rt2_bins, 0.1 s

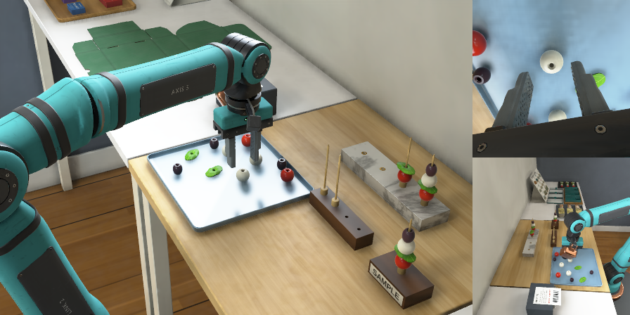R 417 138 60, 0 0 -100, -100 0 0, 43. Camera -93 -864 834, 37 74 -57, 90 -44 0

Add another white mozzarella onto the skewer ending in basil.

0 128 128 123 128 128 128 156
